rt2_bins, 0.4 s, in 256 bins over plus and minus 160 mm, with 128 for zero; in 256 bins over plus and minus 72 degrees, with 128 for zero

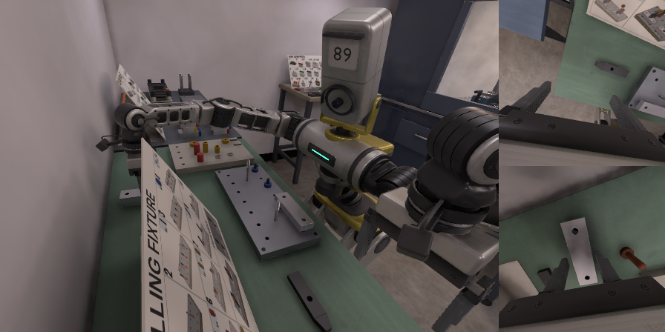R 606 -170 27, 0 0 -100, -17 -99 0, 50. L 336 391 154, 0 0 -100, 0 -100 0, 110. Base. Camera 632 474 449, -43 -75 -50, -88 47 6

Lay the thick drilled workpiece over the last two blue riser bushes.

0 128 128 106 128 128 128 145 128 128 128 128 128 128 0 128 128 128
